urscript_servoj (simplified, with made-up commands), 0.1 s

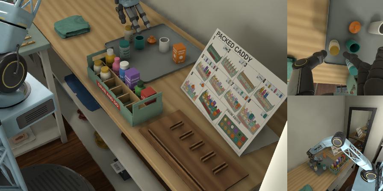R joints -17 40 -5 90 1 50 107, 777 169 916, 0 -3 -100, -8 -100 3, 50, tips 0 -38 175, 30 125 157, 0 35 178, -30 125 157. Torso joints 463. Base. Camera -224 -967 1778, 52 53 -67, 72 -70 0
servoj([-0.2987, 0.7051, -0.0803, 1.5627, 0.0242, 0.8788, 1.8687])
rq_move(172)
set_thumb([0.000, -0.038, 0.175])
set_index([0.030, 0.125, 0.157])
set_middle([0.000, 0.035, 0.178])
set_ring([-0.030, 0.125, 0.157])
set_torso([0.463])
set_base([0.000, 0.000, 0.0000])

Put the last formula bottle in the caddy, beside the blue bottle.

servoj([-0.2997, 0.7248, -0.0807, 1.5667, 0.0268, 0.8543, 1.8685])
rq_move(185)
set_thumb([0.000, -0.034, 0.175])
set_middle([0.000, 0.031, 0.178])
set_ring([-0.030, 0.124, 0.158])
set_base([0.000, 0.000, -0.0001])
